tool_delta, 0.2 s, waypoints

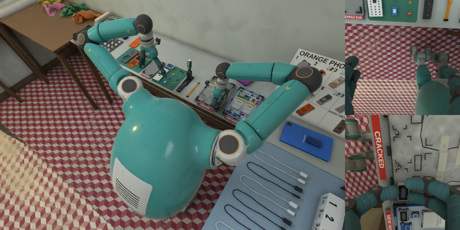R 188 802 615, 0 100 0, 58 0 81, 9, tips 0 -13 129, 12 11 130, -12 14 131. L -140 628 714, 0 100 0, 80 0 -59, 126, tips 0 75 145, 12 -74 147, -12 -74 147. Base. Camera 827, -5 82 57, 100 6 0

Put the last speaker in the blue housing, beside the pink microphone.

R466500496500500499496t500503499i500500500m500497498 L500500500 B500500500
